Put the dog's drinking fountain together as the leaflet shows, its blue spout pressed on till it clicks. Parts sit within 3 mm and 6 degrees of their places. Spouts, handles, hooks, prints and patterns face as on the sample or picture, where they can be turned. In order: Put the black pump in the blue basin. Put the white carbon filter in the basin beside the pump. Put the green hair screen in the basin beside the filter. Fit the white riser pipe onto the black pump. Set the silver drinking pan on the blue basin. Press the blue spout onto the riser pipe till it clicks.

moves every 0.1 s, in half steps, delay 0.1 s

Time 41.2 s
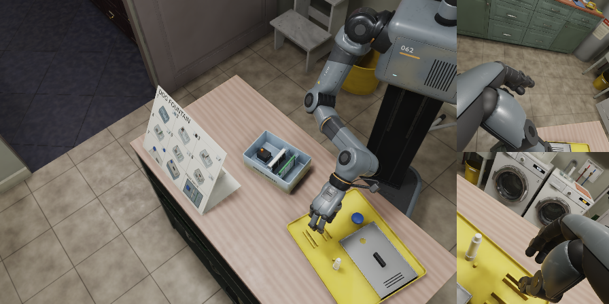C556 R552792369498599484431487429031t516524623i526571625m506571625r487540566e557777480 L659726368426557464440468573096t517513622i529394623m506393625r482393621e752733428

R529502410518450499500
R524506422516456499500
R519510440512466498500
R513512460506478498500
R506510479502490499500
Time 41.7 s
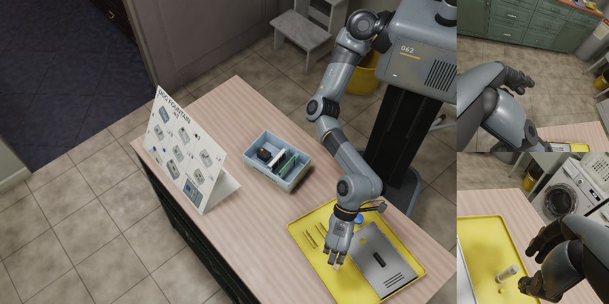C556 R559794352501600498460498408031t516524623i526571625m506571625r487540566e557766464 L659726368426557464440468573096t517513622i529394623m506393625r482393621e752733428

hold
R502500499499500498500
hold
R500500500500500500500
R502512501501500502500
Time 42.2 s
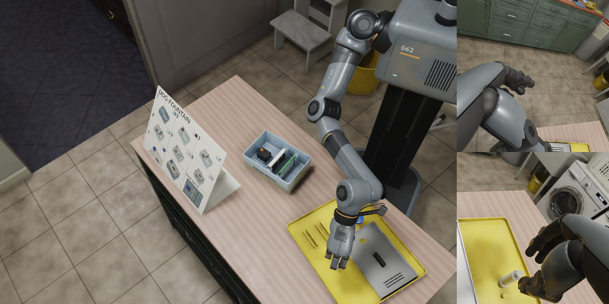C556 R559795350502600498463499407031t516524623i526571625m506571625r487540566e557765462 L659726368426557464440468573096t517513622i529394623m506393625r482393621e752733428

R509526503501498504500
R509538503
R505542503
R501540502
R498532501
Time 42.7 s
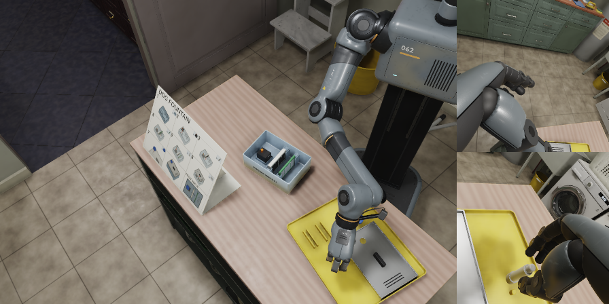C556 R561804350500600499464499407031t516524623i526571625m506571625r487540566e559767463 L659726368426557464440468573096t517513622i529394623m506393625r482393621e752733428

R500520500498500501500
hold
hold
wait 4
R499500502
hold
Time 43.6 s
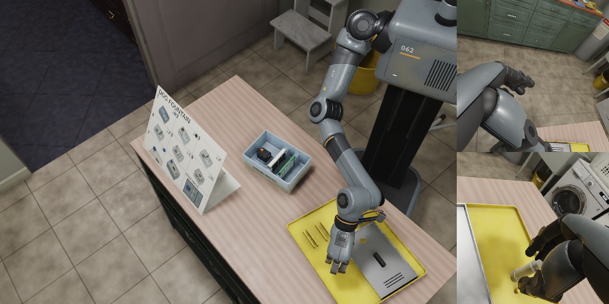C556 R561807350500600498464498407031t516524623i526571625m506571625r487540566e560768464 L659726368426557464440468573096t517513622i529394623m506393625r482393621e752733428

hold
hold
R497502497502500499500t500504500i500495500m500496500e488490495
R494504495503500497500t500505500m500495500e484486495
R495504497i499494500m500495500e491492497
